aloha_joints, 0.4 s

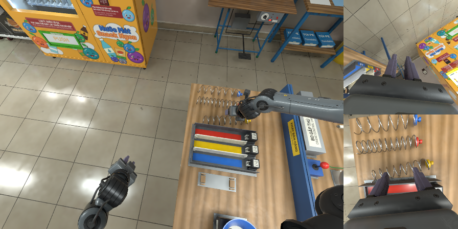R joints 28 77 -66 99 -37 -34 -51, 401 -519 150, 31 -24 -92, -55 -84 3, 65. L joints -1 24 -35 119 -24 -67 -11, 418 66 220, 52 -25 -82, 85 25 46, 24. Torso joints 667. Base. Camera 214 -31 940, 39 -22 -90, -49 -87 0
[-0.014, 0.427, -0.611, 2.071, -0.417, -1.173, -0.185, 0.25, 0.486, 1.336, -1.155, 1.726, -0.645, -0.598, -0.892, 0.69, 0.667, 0.000, 0.000, 0.000]

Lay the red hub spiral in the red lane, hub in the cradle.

[-0.015, 0.426, -0.609, 2.071, -0.419, -1.172, -0.185, 0.25, 0.714, 1.016, -1.099, 1.158, -0.898, -0.412, -1.133, 0.69, 0.667, 0.000, 0.000, 0.000]
